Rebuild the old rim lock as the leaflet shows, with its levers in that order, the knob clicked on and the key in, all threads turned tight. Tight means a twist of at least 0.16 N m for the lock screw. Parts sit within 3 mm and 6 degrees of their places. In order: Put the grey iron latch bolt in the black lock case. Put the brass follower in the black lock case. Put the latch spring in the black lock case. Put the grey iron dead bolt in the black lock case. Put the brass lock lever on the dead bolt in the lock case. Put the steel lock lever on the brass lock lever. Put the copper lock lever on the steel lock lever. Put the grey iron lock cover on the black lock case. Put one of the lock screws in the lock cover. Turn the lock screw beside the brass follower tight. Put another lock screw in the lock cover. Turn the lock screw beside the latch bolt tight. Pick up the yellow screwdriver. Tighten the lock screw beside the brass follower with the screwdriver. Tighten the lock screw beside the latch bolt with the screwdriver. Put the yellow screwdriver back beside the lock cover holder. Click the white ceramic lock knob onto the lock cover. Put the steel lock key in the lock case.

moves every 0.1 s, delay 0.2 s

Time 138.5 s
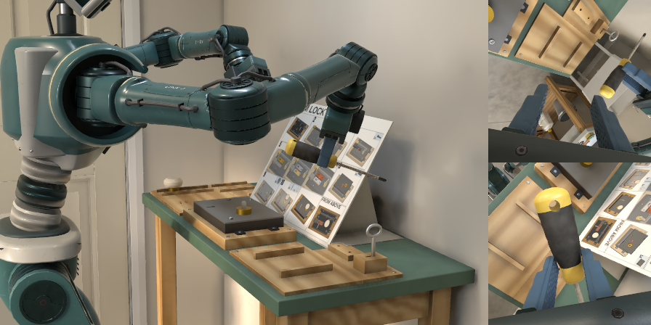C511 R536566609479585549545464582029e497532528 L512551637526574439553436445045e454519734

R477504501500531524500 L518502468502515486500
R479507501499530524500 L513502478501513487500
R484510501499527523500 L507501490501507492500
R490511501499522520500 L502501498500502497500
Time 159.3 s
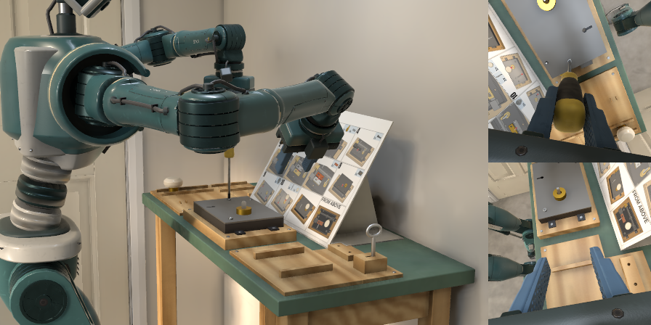C511 R525571609474574562592501539048e488534519 L492564686500600503404500528029e445518743

L507477484495474498500
L511482474491462498500
L515487467488456498500
L516491464486456499500e509494489
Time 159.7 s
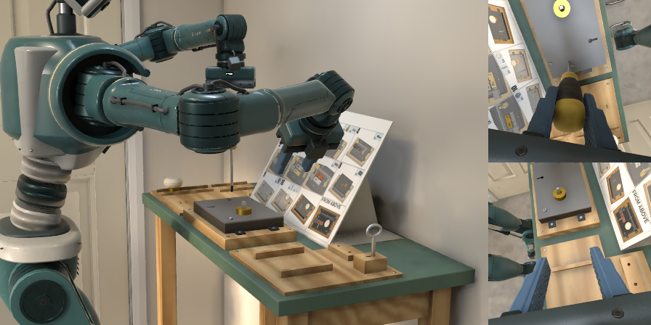C511 R525571609474574562592501539048e488534519 L495557680502600497400502496029e447515740

L517494463484456501500e508495490
L517497461483456503500e510501490
L518499460482456505500e511505490
L519501458481458507500e512505488
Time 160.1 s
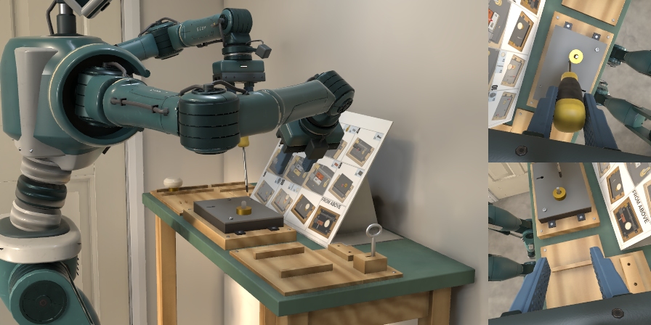C511 R525571609474574562592501539048e488534519 L501554665509597478422493437029e451513735

L519502457479459509500e512507488
L519504455478459511500e513507486
L520506454477461514500
L521508452476463515500
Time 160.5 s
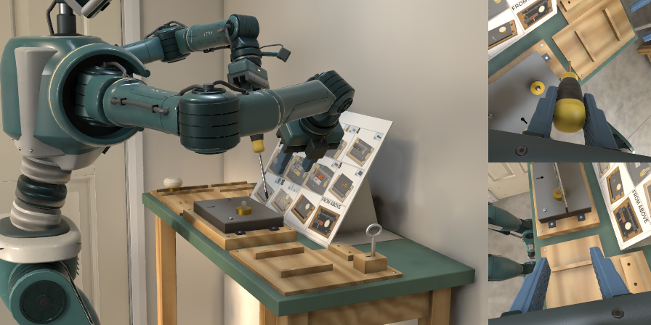C511 R525571609474574562592501539048e488534519 L509555647516590458472464411029e457516730

L522513451476467515500
L521515454478473513500
L517515461483484507500
L514513468489494501500
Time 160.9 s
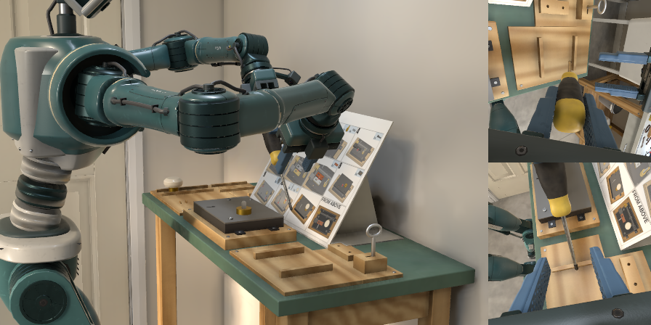C511 R525571609474574562592501539048e488534519 L518561624522575438526434430029e463523722

L511509475
L509504480
L505500488
hold
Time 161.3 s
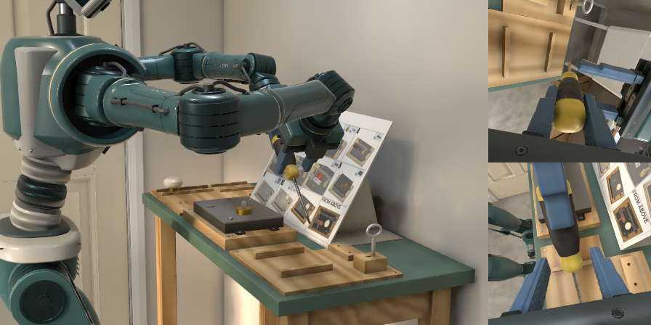C511 R525571609474574562592501539048e488534519 L522564615524571434528429435029e467527714

hold
hold
R500500500500500500466
hold
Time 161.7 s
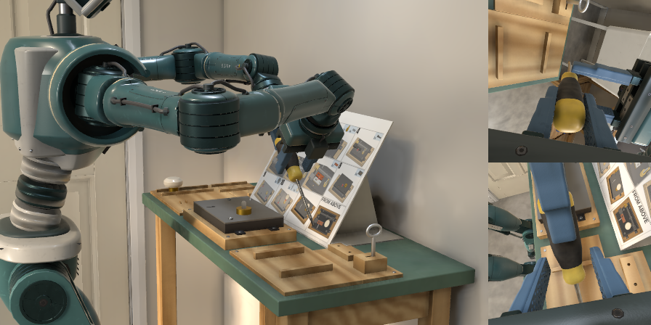C511 R525571609474574562592501539048e488534519 L523563614524571434527429435029e468527713

hold
hold
hold
hold
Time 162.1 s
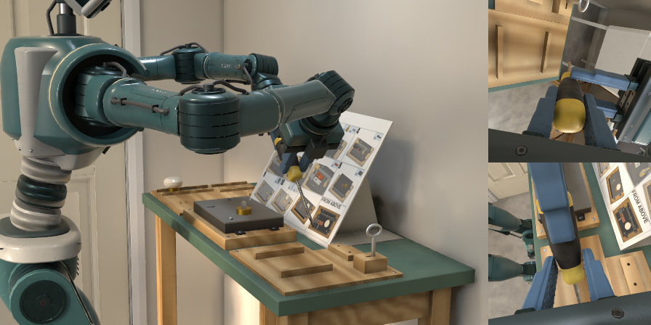C511 R525571609474574562592501539029e488534519 L523563614524571434527429435029e468527713

hold
hold
L501500500500499500515
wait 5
L500500500
hold
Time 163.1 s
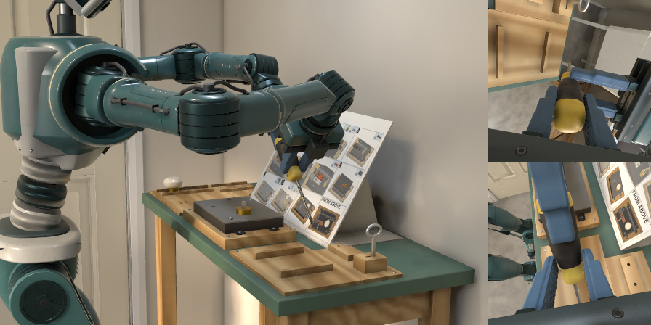C511 R525571609474574562592501539029e488534519 L523563614524571434528429435042e468527713

L498496504
L495489511
L493482516
L493480519
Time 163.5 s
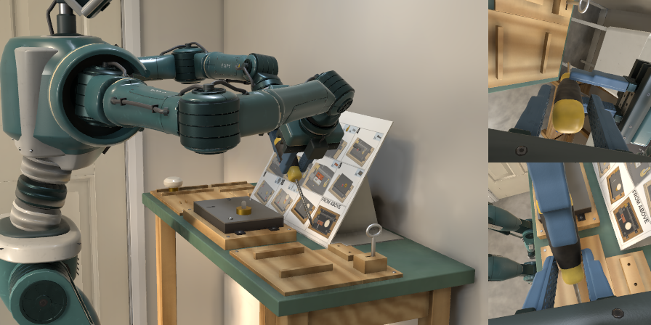C511 R525571609474574562592501539029e488534519 L522562615525571434528429435044e467526715

R502496500500495495500 L490484525501501500500
R506491499501485486500 L484493533502501501500
R512488499502476479500 L478503542505500502500
R517489500502472476500 L474509548508500503500
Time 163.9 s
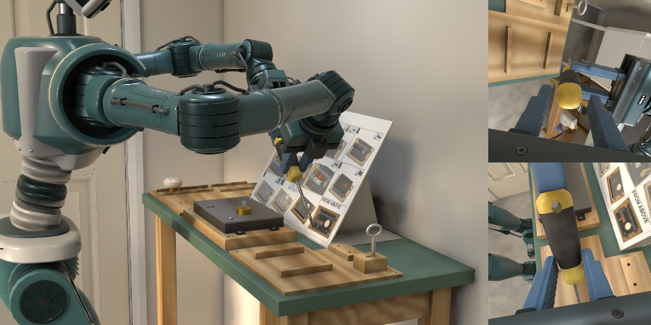C511 R525570609474575561590496543029e489534520 L519555624524571434527430434044e462523724

R521492500501470476500 L473513551510500504500
R523495499500470477500 L472515552511500505500
R525498499500469477500 L472516552511500505503
R526500500500468478500 L472516552511500505500
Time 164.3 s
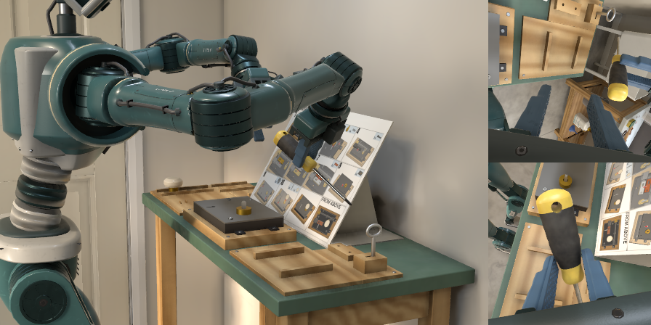C511 R533566609477582552559469574029e495533526 L508559645522579443530439427044e451522738

R527502500500467479500 L471517552512500505503
R527504500499467480500 L472518551512501505500e468495522
R527506499499466481500e514496519 L472518551511501505503
R528508499499465482500 L472518552511500505500
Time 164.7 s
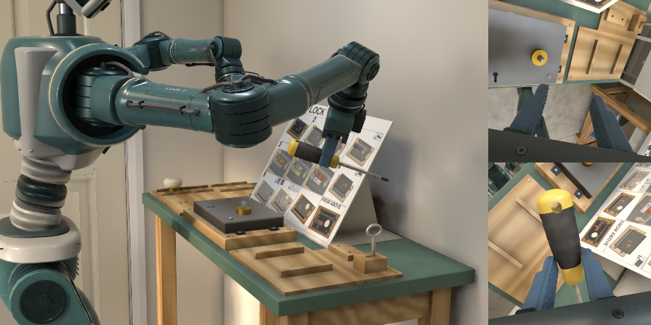C511 R543566608481589542509459591029e502534533 L497566666517588456534453418049e438521749

R528510500498465482500 L472518552511500505500
R528512500497465483500 L472518551510500504500
R527514500497464485500 L472519550510500504505
R527517500497463486500 L472519551511500504500
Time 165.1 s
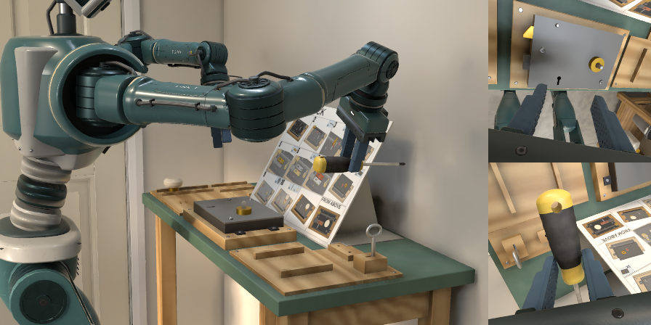C511 R555570608486594532454466582029e507533542 L486573688511595470536468412052e423522757

R527521500496463487500 L473519551510500505500
R527524499495463488500 L473519550510500504500
R526528499495463489500 L472520550510500504505
R525533499495463489500 L472520550510500504500e464506504
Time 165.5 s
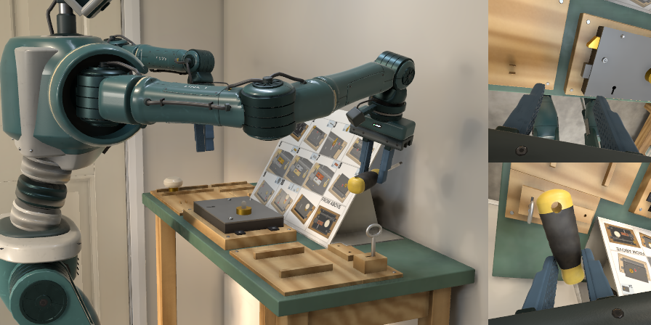C511 R566578608490597520414482548029e512534552 L475581709506598483538482409057e408525761

R523539499495463491500 L473521549508500504504e464504502
R521545500494464492500 L474521548507500503500
R517549500494468494500 L474522547506500502504
R512549500495474495500 L475523544
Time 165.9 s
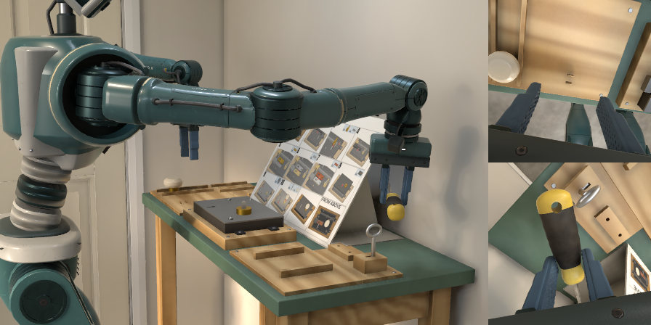C511 R576592607495599509400496497029e515539563 L464589730502600496538496408066e393528763

R506543499497481497500 L480522535
R503534499498488498500 L487521523
R501521500499494499500 L494515511
L498507504
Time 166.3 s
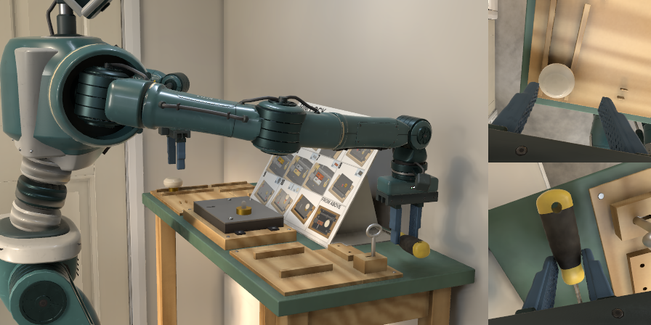C511 R580611607499600502407500464029e515546570 L455599746500600500538500408070e382532762

R500501500
R500499500
hold
R500501501 L500500500
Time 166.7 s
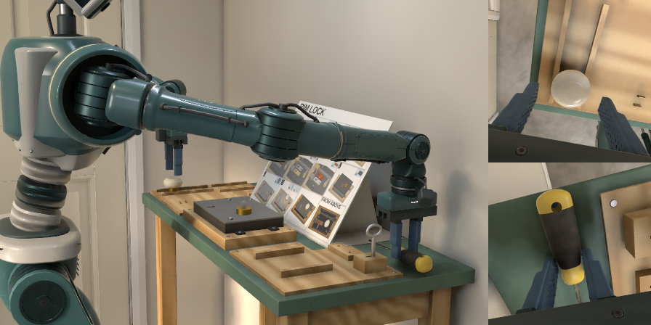C511 R580614607500600501408500461029e515547570 L454602748500600500538500408070e381532761

R500503500
R500505500
R500506500
R500505500
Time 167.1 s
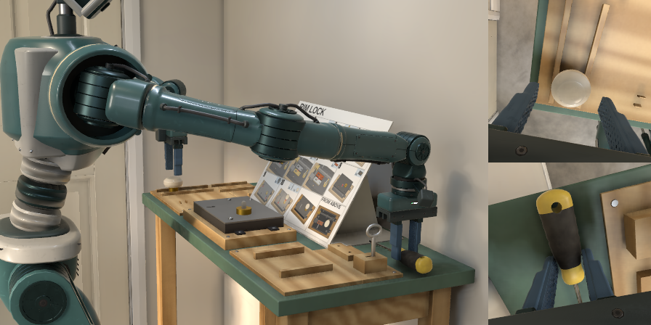C511 R580616607500600501408500461029e515547571 L454602748500600500538500408070e381532761

R500500500
hold
hold
hold
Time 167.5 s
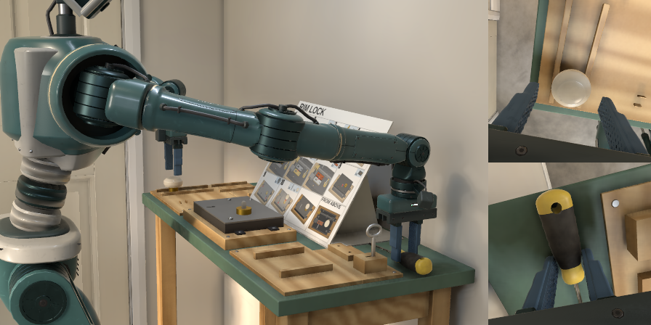C511 R580616607500600501408500461029e515548571 L454602748500600500538500408070e381532761

hold
hold
R500500500500500500510
R500500500500500500509
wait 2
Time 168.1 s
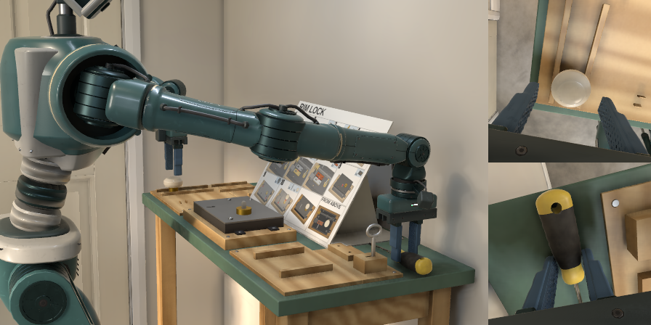C511 R580616607500600501408500461038e515548571 L454602748500600500538500408070e381532761

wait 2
R500490500 L499504499
R500478499500503500500 L499509497
R497466498500511500500 L499511497
R494461496500521500496 L500511499
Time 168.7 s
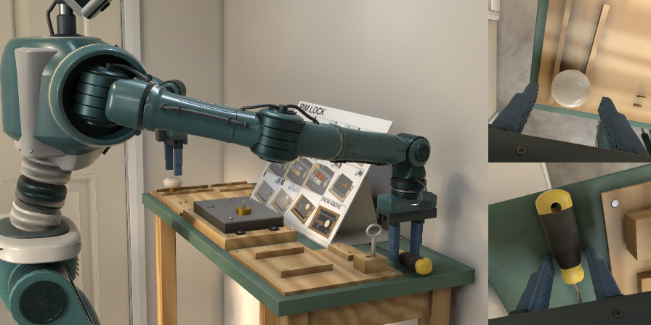C511 R580613607500600501408500461038e515546570 L454603748500600500538500408070e381532762

R489461492500530500500 L500512500
R485467489500536501495 L500512500
R482475487500538501500 L500511500
R482481487500539501500 L500511500500499500471
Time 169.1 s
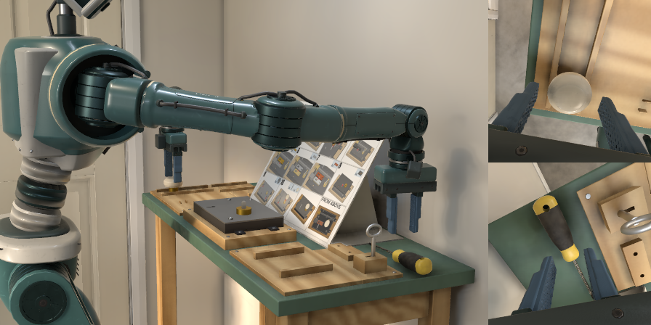C511 R576597604500600501400500500032e514539560 L454608747500600500538500408070e382533762

R481487487500539501500
R481491488500539501494 L500502500500500500500
R482495488500539501500 L500500500
R483498488500539501500
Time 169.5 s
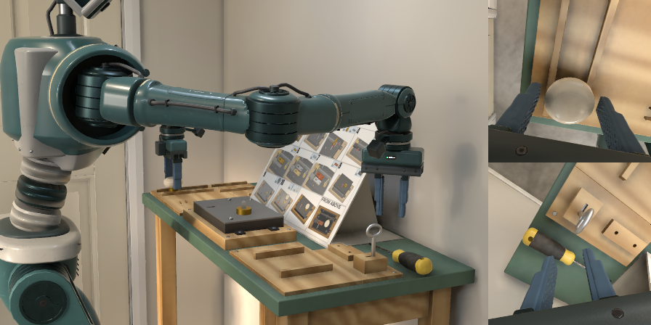C511 R569591599500600501412500547028e510537549 L454611747500600500539500408057e383534762

R486501490500538501500
R489504492500533500500
R494503496500520500500
R498501499500508500500
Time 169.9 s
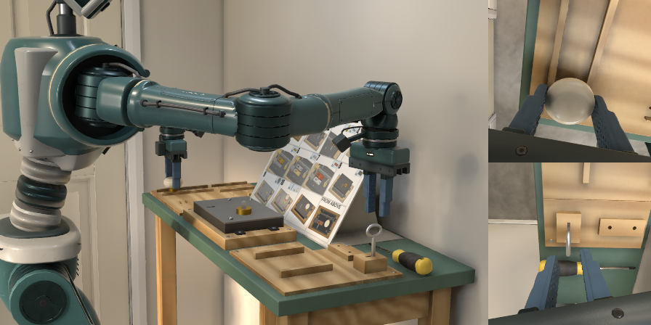C511 R563590595500600500449500586026e507538542 L454611747500600500539500408051e383534762

hold
hold
R501507500500500501494 L501489499
R502514501500501501500 L502478496
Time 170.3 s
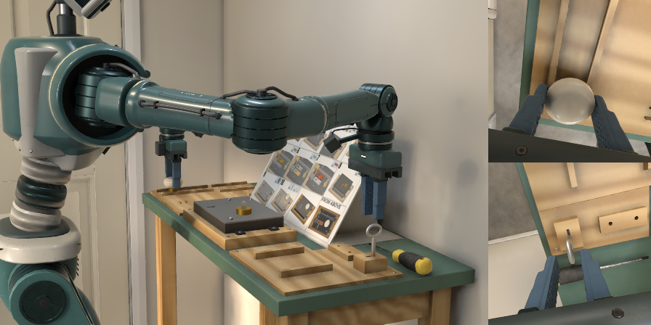C511 R562591594500600500460500592026e507538542 L454611747500600500539500408051e383534762

R501518501 L509471485
R500517500 L516471471
R500515500 L522475461
R500514500500500500480 L524481456e541491502
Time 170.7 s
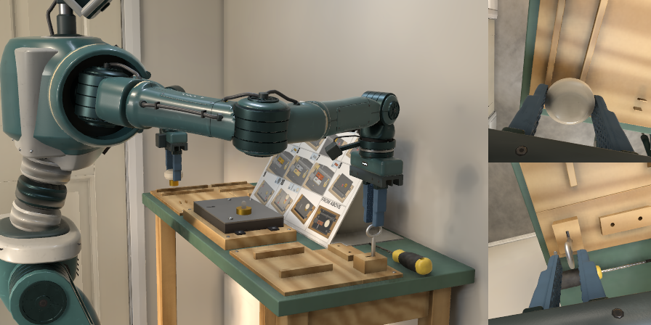C511 R562596595499600500461500592020e507540542 L456602743500600500539500408051e386532762

R500509500 L526486453e546491501
L526488452e550491497
R500502500e500498500 L526491451e551492494
L526492452e553493489
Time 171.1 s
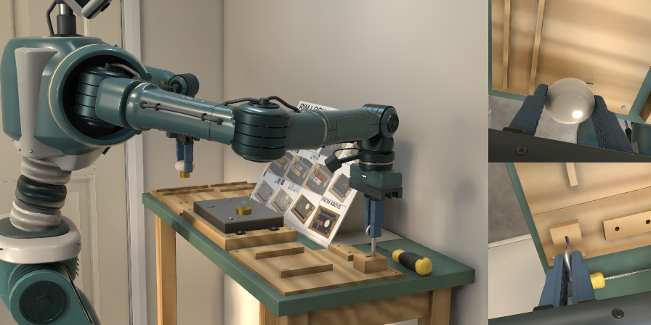C511 R562600595500600500461500592006e507542543 L465595725500600500539500408051e404529762

L526493452e552495486
L526495452e551496482
L526496451e551495477
L527496451
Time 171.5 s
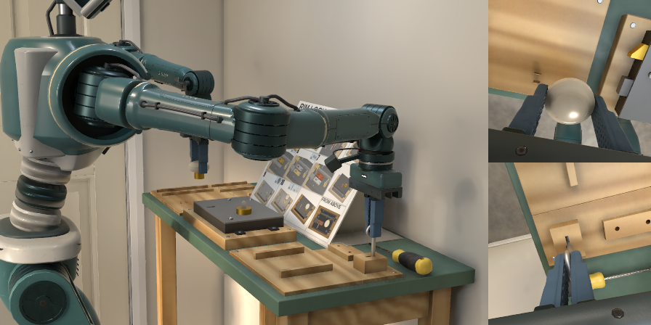C511 R562600595500600500461500592006e507541543 L476592705500600500539501408051e426526756

L527496451
L527498452
L526499451
L526499452
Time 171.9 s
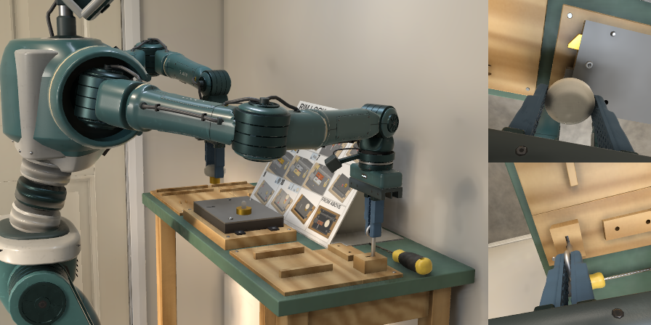C511 R562600595500600500461500592006e507542543 L486590684500600501539501408051e446525743

L525500454
L523502458
L518504469
L512505480
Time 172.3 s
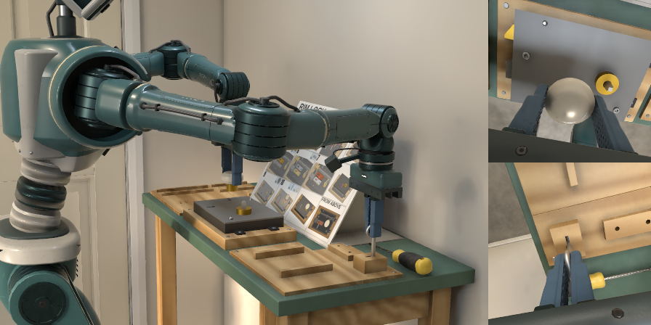C511 R562600595500600500461500592006e507542543 L496590664500600501539501408051e461526726

L506504491
L502501497
hold
hold
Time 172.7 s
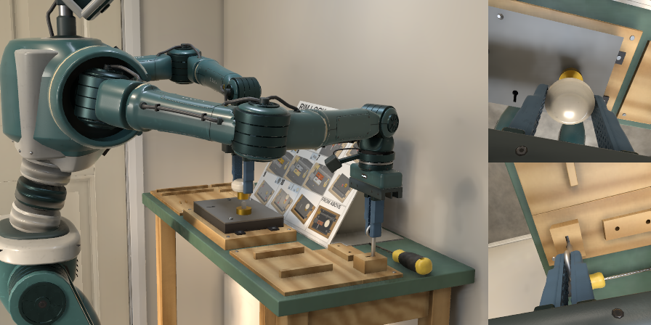C511 R562600595500600500461500592006e507542543 L501592656500600500539500408051e464528721

hold
L501501501
L502502501
L501504500
L500505500
L500505500
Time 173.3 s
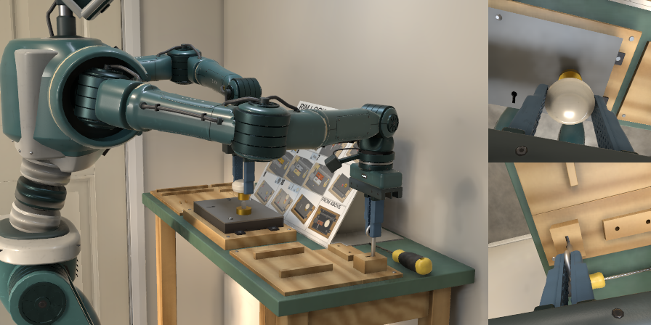C511 R562600595500600500461500592006e507542543 L501593657500600500539500408051e464528721

L500505500
L500505500
L500505500
L500505500
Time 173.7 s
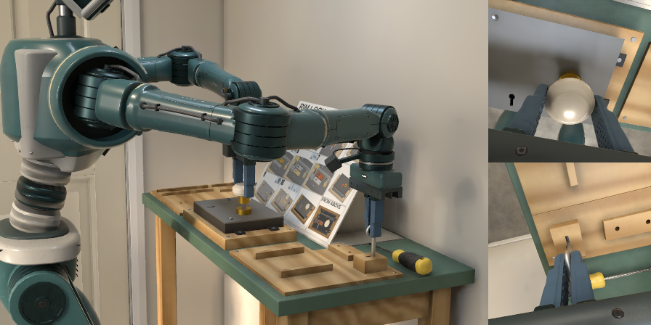C511 R562600595500600500461500592006e507542543 L501595657500600500539500408051e464529721

L500505500
L500505500
L500504500
R500500500 L500500500
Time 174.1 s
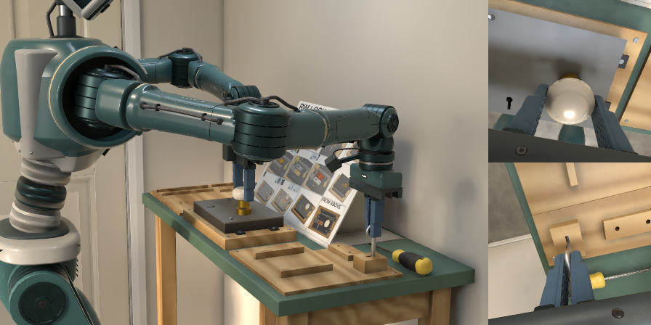C511 R562600595500600500461500592006e507542543 L501597657500600500539500408051e464530721

hold
hold
hold
hold
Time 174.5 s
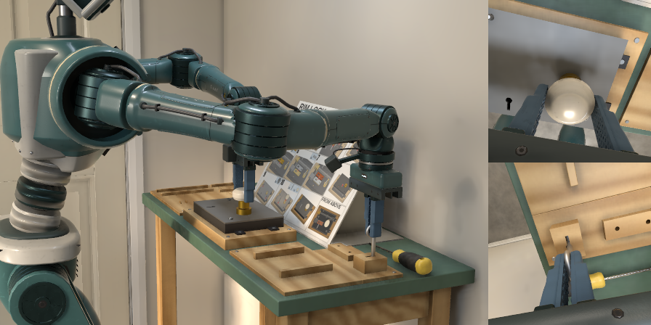C511 R562600594500600500461500592006e507542543 L501597657500600500539500408051e464530721

hold
hold
L500502500
L500504500
L500506500
L500508500
L500510500
L500511500
L500512500
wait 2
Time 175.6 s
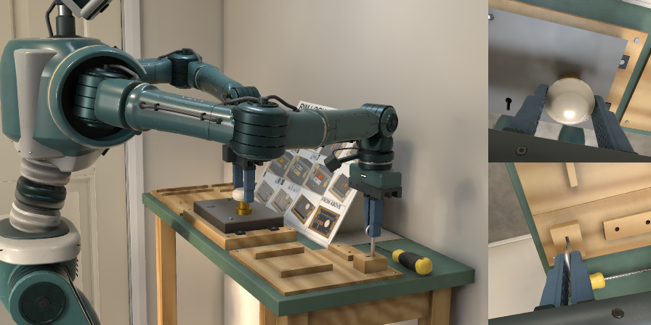C511 R562600594500600500461500592006e507541543 L501597657501600500539500408051e464531721

L500504500
L500499500
L500497500
hold
hold
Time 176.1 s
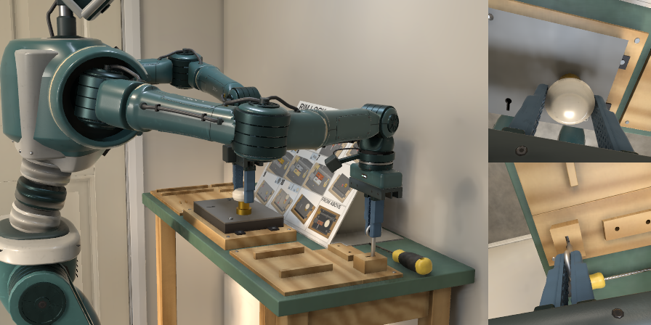C511 R562600595499600500461500592006e507542543 L501597657500600500539500408051e464530721

L500499500
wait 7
L500500500500500500515
hold
hold
hold
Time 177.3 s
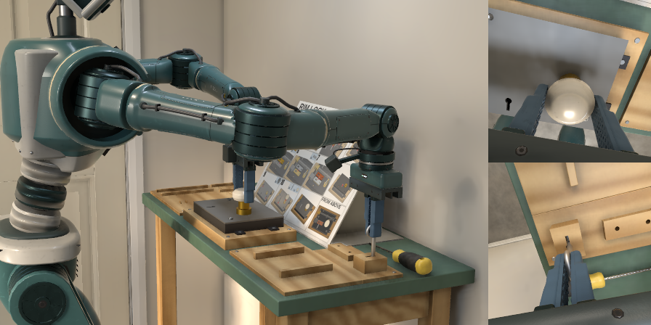C511 R562600595499600500461500592006e507541543 L501597657500600500539500408063e464530721

hold
hold
R500490500 L500488500
R500479500 L499475501
R499470501 L497465506
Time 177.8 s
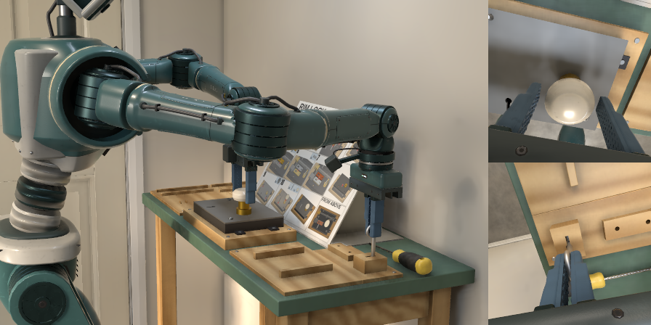C511 R562600594499600500461500592006e507541543 L501597657500600500539500408066e464530721

R497467503 L492465512
R491462509 L485469525
R484458515 L478476536
R475460523 L474482543
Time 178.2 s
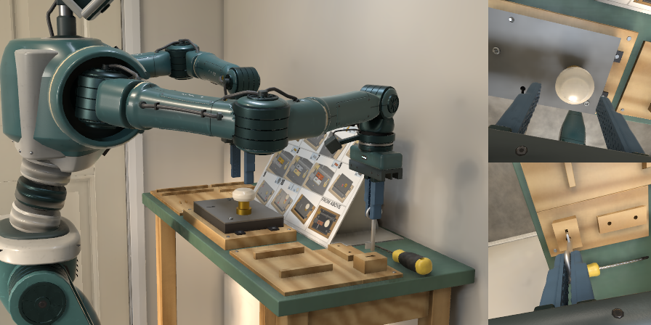C511 R562588595500600500461499592006e507537542 L499583660500600500539500408066e460522727

R470465529 L473486545
R466472532 L472490546
R463478534 L472492546
R462483536 L472493545
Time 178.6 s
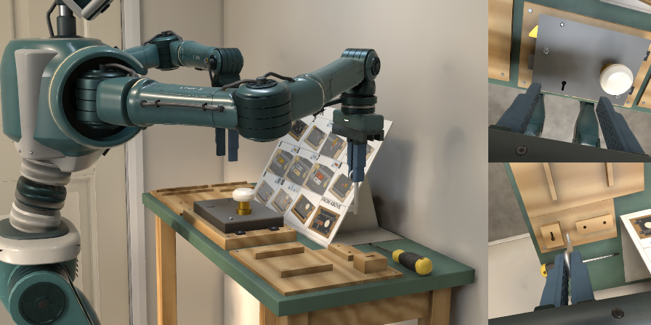C511 R551572606500600500461500592006e509532545 L488576678501600500539500408066e445520743

R461486537e507490518 L472494546
R460490537e506483518 L471495546
R460493537e506483521 L471495546
R460496538e507490526 L472495545
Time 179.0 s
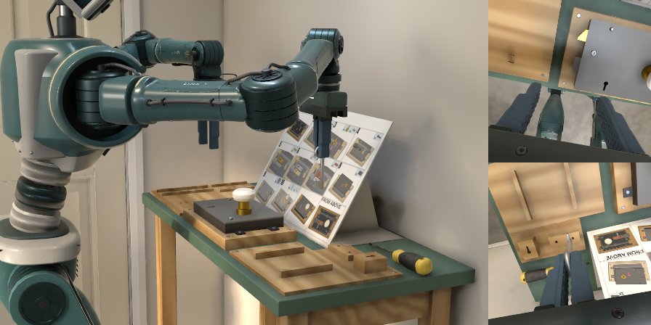C511 R535565621500600500461500592006e512527552 L477573697501600500539500408066e425521756

R460498538 L472497546
R460500538 L473497544e447505509
R460502538 L474497541
R461506538 L480498533
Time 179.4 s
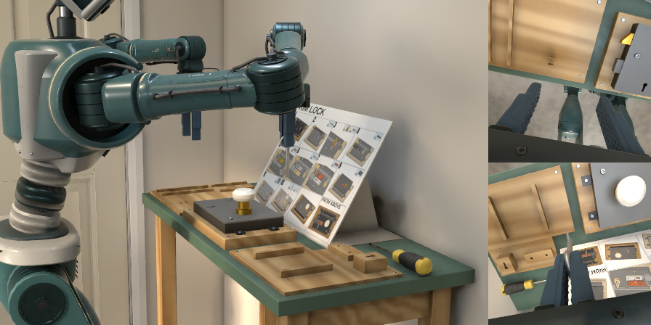C511 R519563637500600500461500592006e515524564 L465571716500600500539500408066e403524762

R461510537 L485499524
R461513537 L493500513
R462516536
R464521535
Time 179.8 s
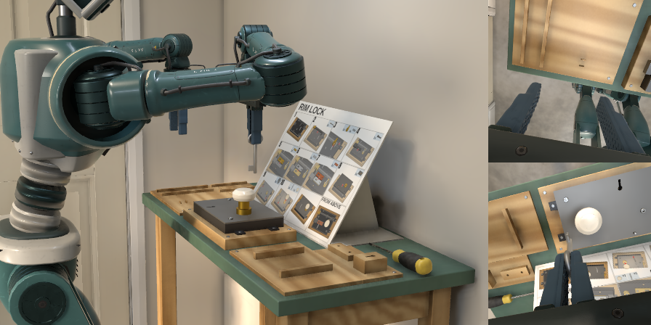C511 R503566653500600500461500592006e516524581 L458571729500600500539500408066e391526762

R467526532501500501500 L500500500
R472532526
R478536521
R487533512
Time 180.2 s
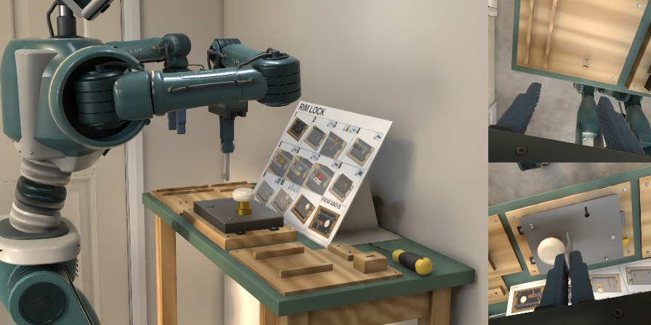C511 R488576667500600500461500592006e514528597 L458571729500600500539500408066e391526762

R494525505
R499513501
R500505500
hold
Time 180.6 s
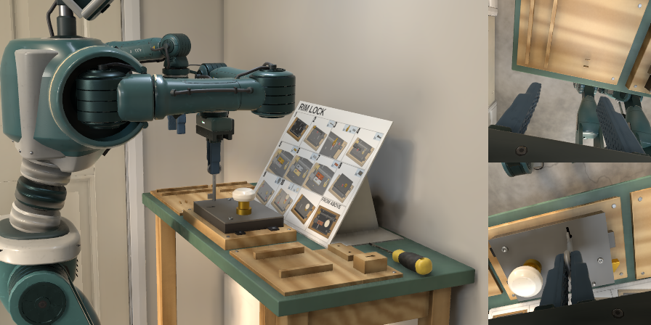C511 R483588671500600500461500592006e514534601 L458571729500600500539500408066e391526762

hold
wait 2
R499500499
R499502499
R500505499
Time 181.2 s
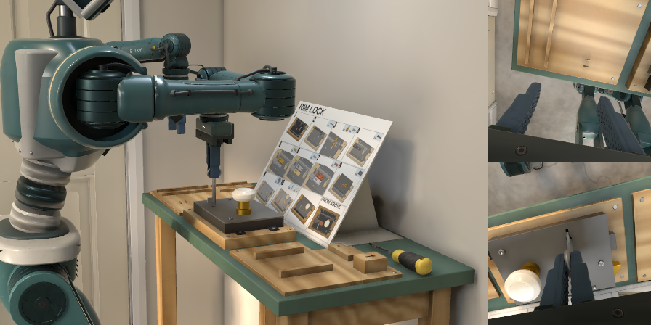C511 R483589671500600500461500592006e514534601 L458571729500600500539500408066e391526762

R500506500
R500506500
R500506500
R500506500
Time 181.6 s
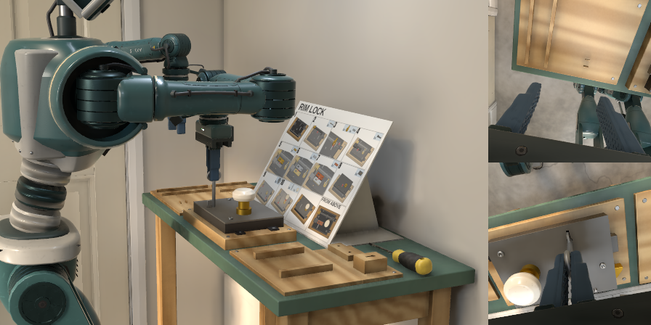C511 R483591671500600500461500592006e514535601 L458571729500600500539500408066e391526762

R500506500
R500506500
R500506500
R500506500
